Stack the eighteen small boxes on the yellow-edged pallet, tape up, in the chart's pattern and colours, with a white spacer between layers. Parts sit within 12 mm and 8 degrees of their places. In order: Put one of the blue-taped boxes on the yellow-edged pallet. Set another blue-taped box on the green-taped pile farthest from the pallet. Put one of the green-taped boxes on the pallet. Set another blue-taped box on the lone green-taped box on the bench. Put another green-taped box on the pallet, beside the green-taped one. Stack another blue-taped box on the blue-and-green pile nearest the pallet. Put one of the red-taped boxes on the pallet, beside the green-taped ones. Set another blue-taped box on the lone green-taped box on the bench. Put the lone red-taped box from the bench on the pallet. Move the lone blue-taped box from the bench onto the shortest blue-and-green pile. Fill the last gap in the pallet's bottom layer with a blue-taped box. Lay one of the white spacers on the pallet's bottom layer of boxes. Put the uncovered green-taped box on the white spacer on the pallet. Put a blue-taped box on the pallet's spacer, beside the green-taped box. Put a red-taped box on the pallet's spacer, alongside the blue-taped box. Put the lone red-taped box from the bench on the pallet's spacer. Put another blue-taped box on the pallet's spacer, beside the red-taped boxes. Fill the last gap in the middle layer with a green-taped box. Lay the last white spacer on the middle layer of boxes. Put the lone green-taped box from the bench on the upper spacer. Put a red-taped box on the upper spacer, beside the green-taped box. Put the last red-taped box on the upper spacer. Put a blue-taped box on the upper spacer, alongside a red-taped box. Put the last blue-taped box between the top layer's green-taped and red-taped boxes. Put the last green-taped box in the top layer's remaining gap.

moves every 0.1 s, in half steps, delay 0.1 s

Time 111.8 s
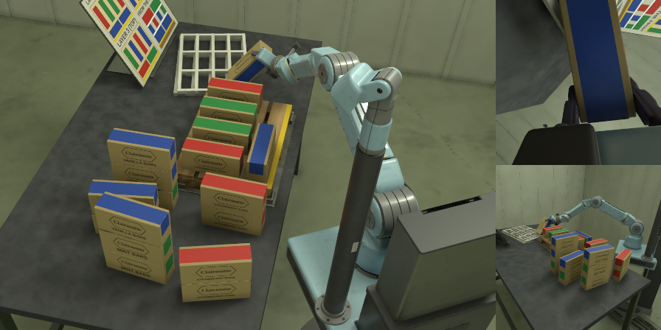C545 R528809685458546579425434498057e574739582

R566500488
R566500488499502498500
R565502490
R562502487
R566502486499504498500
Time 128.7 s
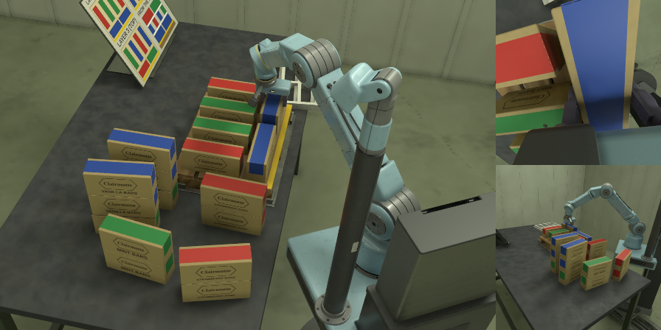C545 R523804625503598517598500480057e550713551

hold
hold
R500508500
R500520500
R501526498
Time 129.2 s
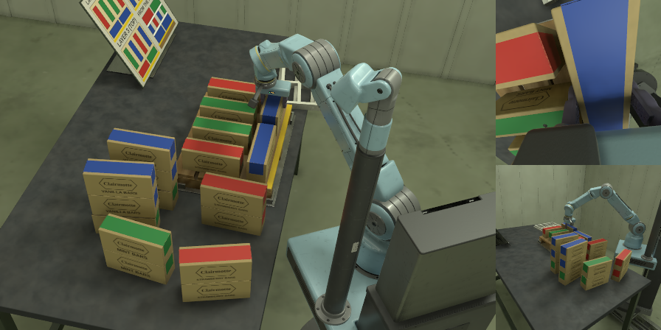C545 R523806625503598517598500480057e549714551

R501522498
R500510500
R500502500
hold
hold
R500500500500502500515
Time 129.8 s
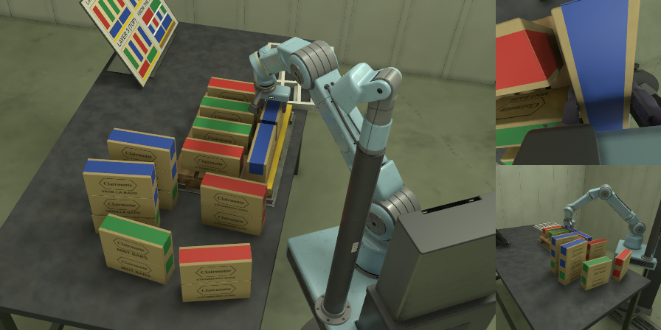C545 R523810625503598517598500480057e548716553

hold
hold
hold
R498490499
R494472500
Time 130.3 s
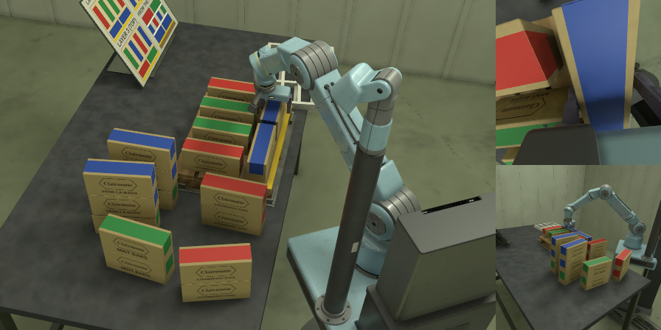C545 R523810625503599517598500479072e548716553

R495448505
R502426509502498501500
R519430528504498499500
R539456559507498498500
R555484584511496497500
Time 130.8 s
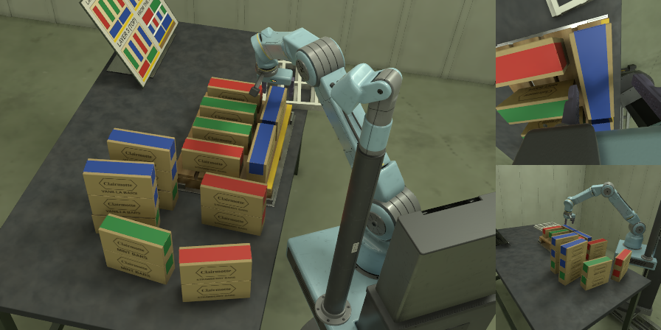C545 R525794629504598520598500481072e551711550

R558496587511496497500
R558500587513496498500
R556508587513496499500
R556512587513498499500
R556514587513498498500
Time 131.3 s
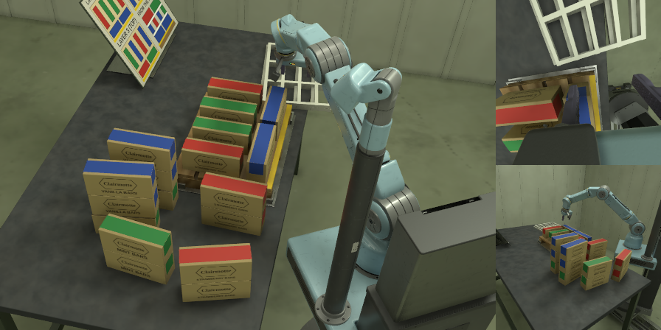C545 R541794653505595530599500484072e558718562

R556518587513496498500
R556522587513496498500
R555528584513496499500
R551534583513496499500
R550542579513498499500
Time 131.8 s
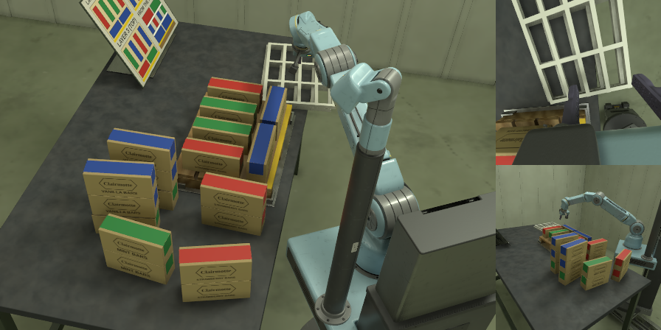C545 R558801679505591542599500488072e569737579

R546552573511498499500
R537558559509498498500
R523558538506498500500
R509542519
R504522507
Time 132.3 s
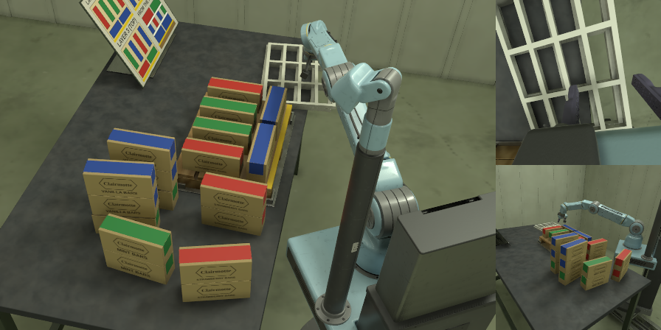C545 R566814692505588548599500489072e575754587

hold
hold
hold
hold
R502512501500498500465
R504522501
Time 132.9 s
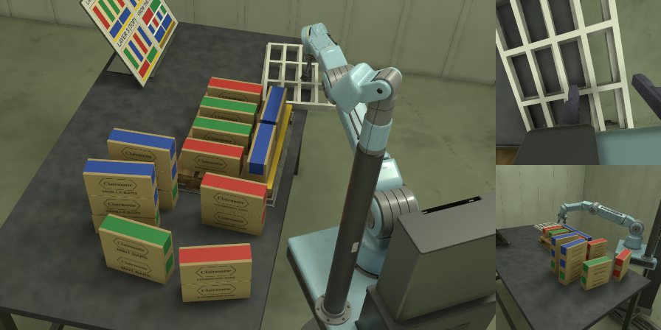C545 R566816692505588548599500489072e575757588

R504528499
R504524499
R504526499
R504526501
R504526501500498500500
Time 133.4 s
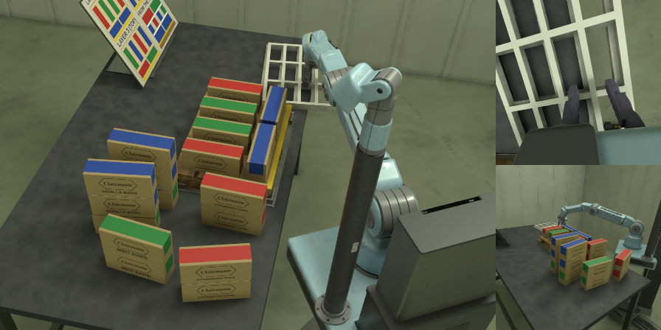C545 R568823692505588548599500490037e576759589

R504526501
R504524499
R504524499
R509522498
R511520499
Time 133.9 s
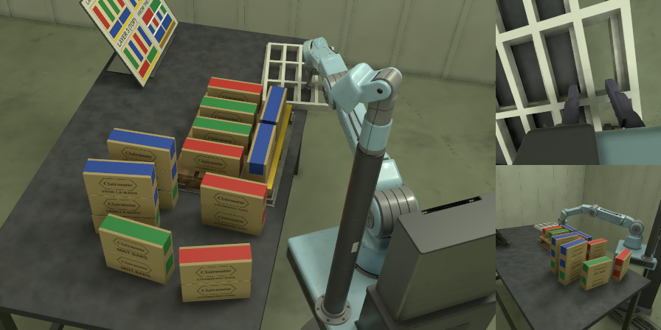C545 R569830692504588548600500491037e576763590

R508512500
hold
hold
hold
R500498500500500500463
hold
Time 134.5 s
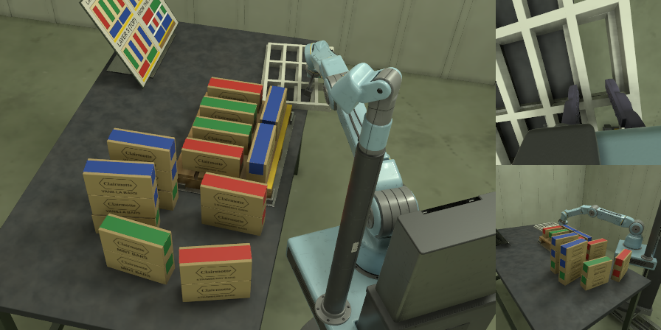C545 R570832692504588548600500491037e577764590

hold
hold
hold
hold
R500486500
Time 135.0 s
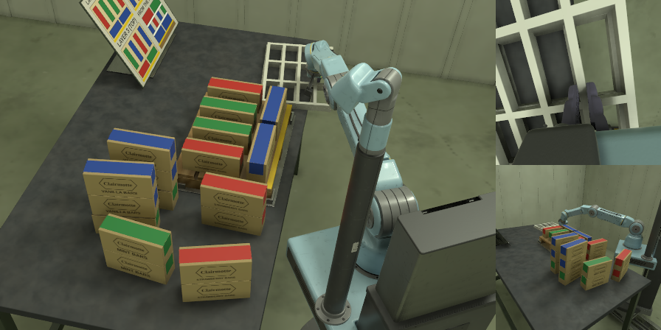C545 R570832692504588548600500491012e577764590

R500460500
R500426500
R498402499
R497394497
R493394490
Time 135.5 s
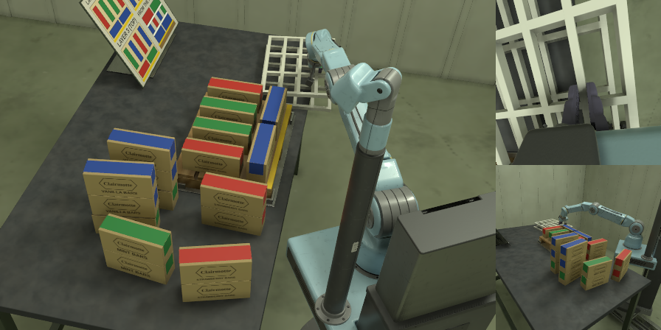C545 R570818692505588548600500491012e577756588

R483404472502502501500
R473418451
R461432433502502501500
R456446421
R453458418499504502500
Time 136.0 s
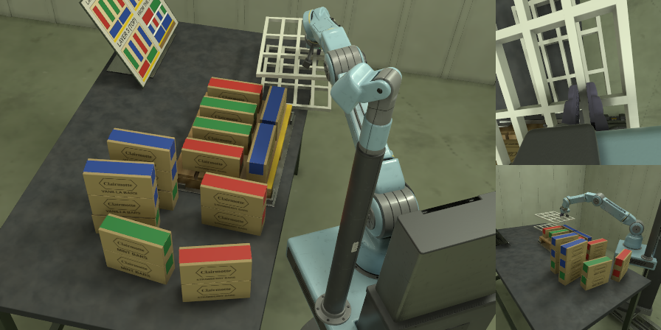C545 R564794682506587548599499490012e572733578

R452462413
R450470413500502500500
R448474412500502500500
R448478412499504502500
R449482410
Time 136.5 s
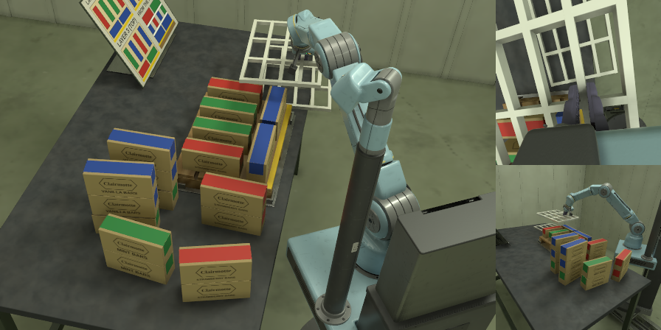C545 R549784656507588548599500487012e561710555

R447486410502502501500
R447488410502502501500
R447490410500504500500
R447494410
R445498409500502500500
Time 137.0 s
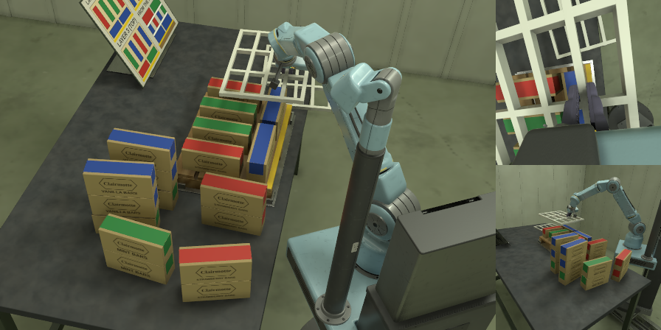C545 R537781634508587548599500484012e554701539

R447500410
R446506412501502502500
R448510412501504502500
R447518410500504500500
R448526412
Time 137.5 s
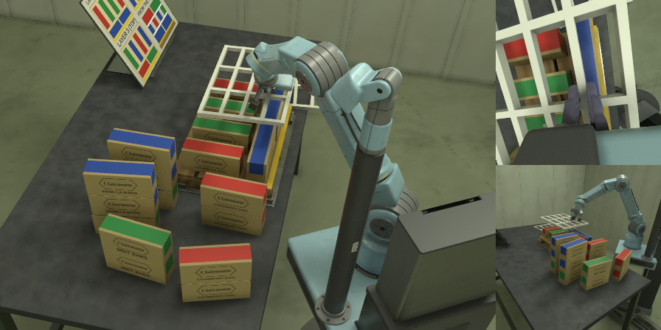C545 R522783609509587548598500481012e548697521

R456536429500502500500
R470542452
R484536475
R495516490
hold
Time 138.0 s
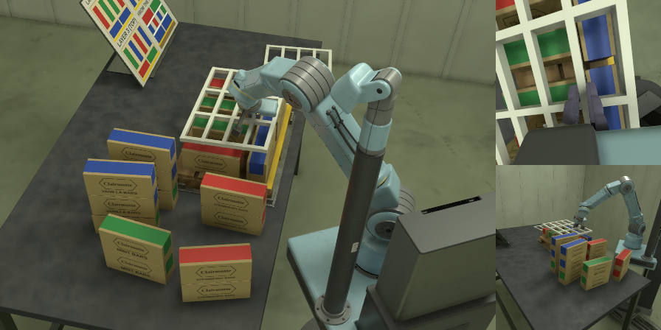C545 R512793592510588547598499480012e540699511

hold
hold
R500512500
R500528500
R500534500502500501500
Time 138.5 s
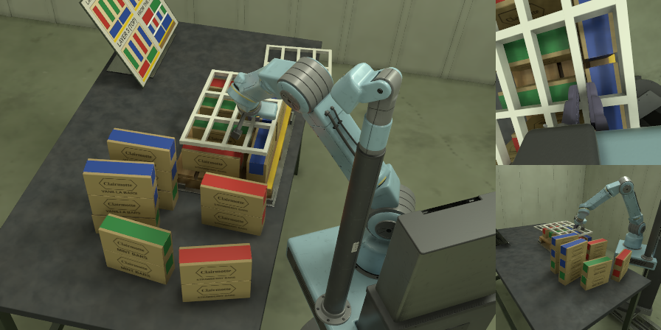C545 R512795592510588547598500480012e539700511

R500528500
R500516500
hold
hold
R501500498500500500526
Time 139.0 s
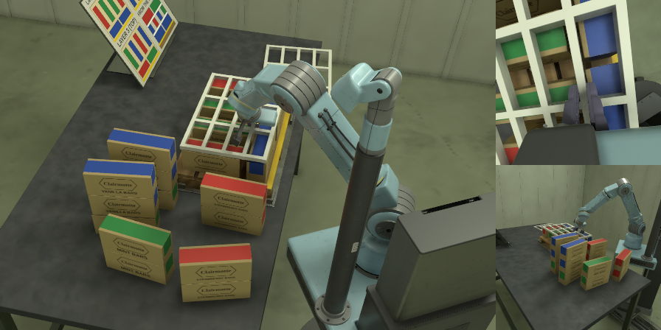C545 R512800592510587548598500480012e536703512

hold
hold
hold
hold
hold
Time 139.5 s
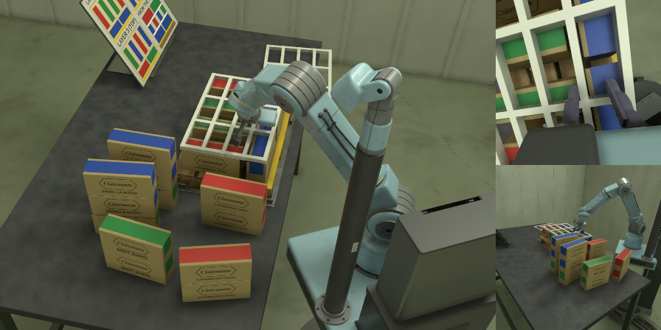C545 R512800592510587548598500480038e536703512

R500498500
R498486501
R493474502
R494466500
R498468499
R500480500
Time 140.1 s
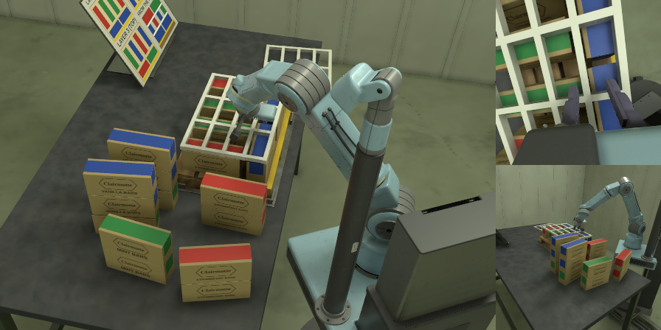C545 R511794592510587548598500480038e538701511

hold
hold
hold
R488486482498494499534
R472472461496486501500
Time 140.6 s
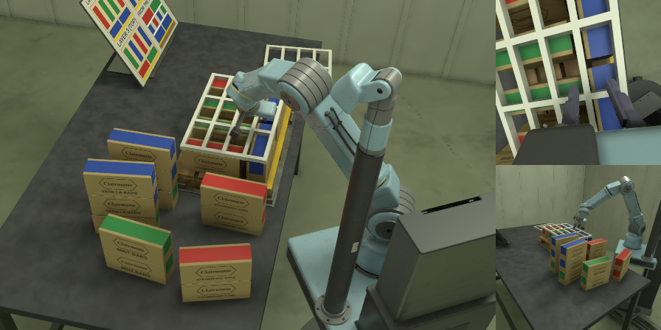C545 R510792591509588548598500482040e540699510

R457472438494478500500
R447480424494472500500
R441484416494468500500
R439488414492468500500
R439492414492468500500
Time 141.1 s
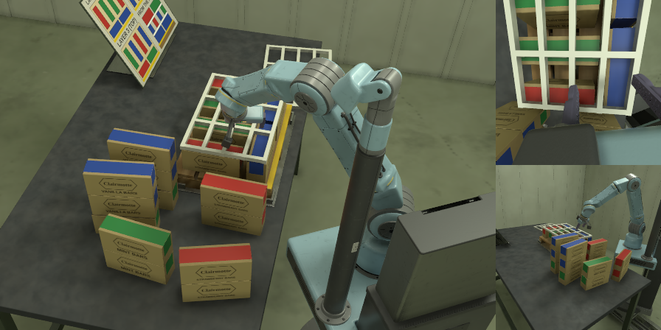C545 R496786570497590543600500508072e546693502

R439492414492468500500
R441494415492470498500
R441496416492470498500
R440498412492468498500
R441498415492468498500
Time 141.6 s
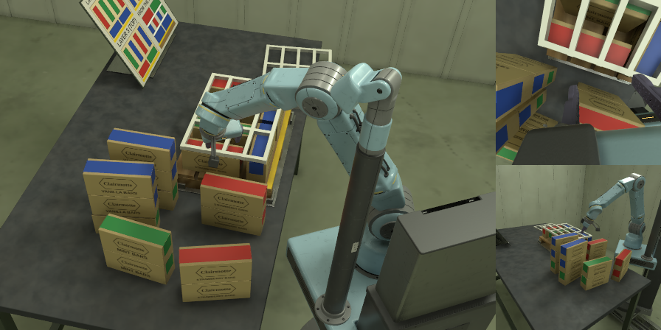C545 R481784549488593535594500534072e547692497

R440500412492468498500
R443500415492468498500
R442500413495468496500
R442502413495468496500
R440502410493468496500
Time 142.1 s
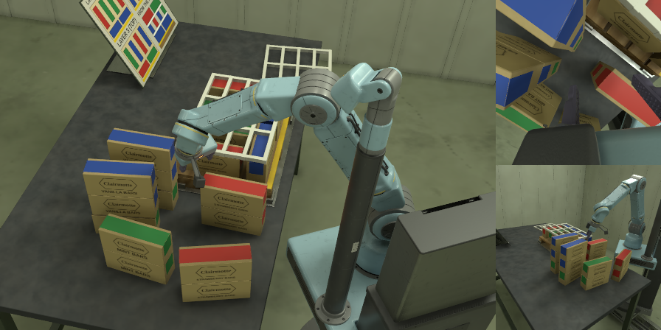C545 R464784522481595524578500563072e542695493

R442504413493468494500
R442506413495468495500
R443506415495468496500
R442506413495468495500
R444510413495470495500
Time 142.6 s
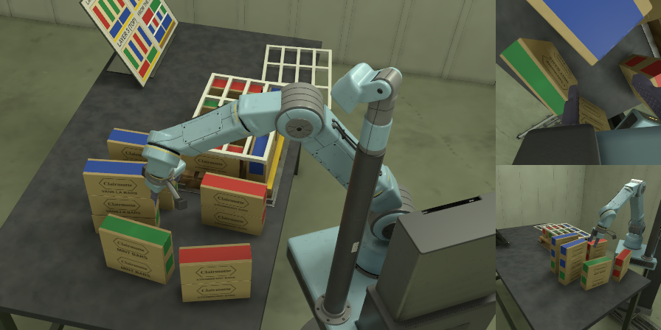C545 R448785499481597513555500583072e532703489

R444514413495468495500
R446516420497470495500
R455522433497476495500
R469526449497482497500
R486518477
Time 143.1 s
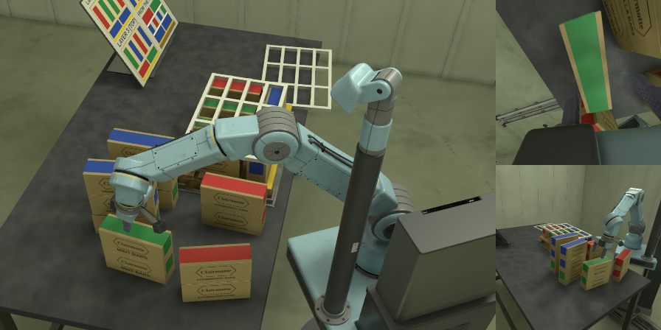C545 R436790480484598506535500594072e522713485

R496506493500496500500
hold
hold
R500500500
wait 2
R501520502
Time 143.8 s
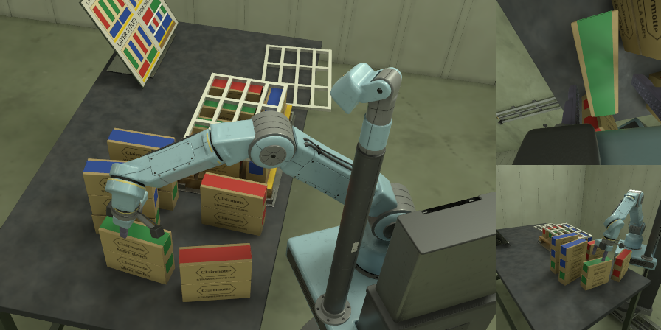C545 R435791478484598505532500595072e520715484

R503540505
R503548505
R501546502
R501542504
R502532507
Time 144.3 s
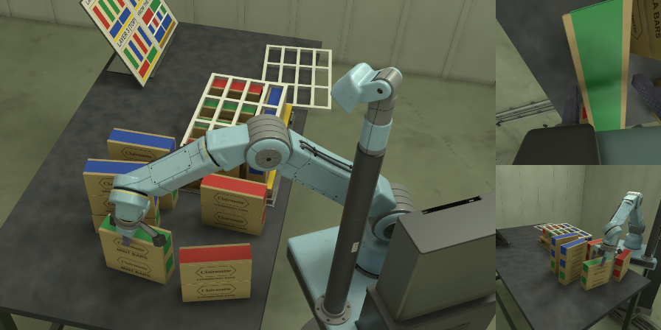C545 R435803479484598505532500595072e517719484

R503516505
R501506502
hold
hold
R500500500500500500460
R500500500500500500460
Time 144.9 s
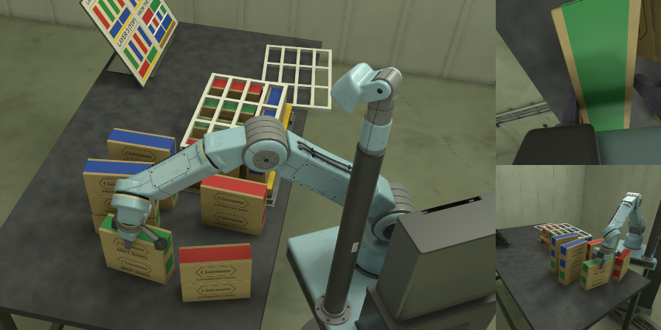C545 R436805479483598505532500595072e517719485

R500500500500500500460
R500500500500500500460
R500500500500500500490
R500500500500500500490
R500494500500500500490
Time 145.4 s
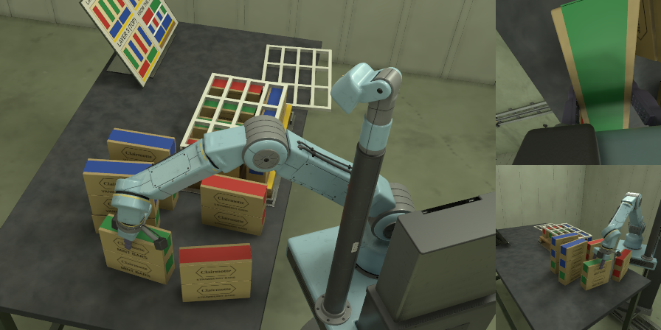C545 R436805480483598505532500595057e517719485

R500470500
R500440500
R500412500
R498398499
R499392498
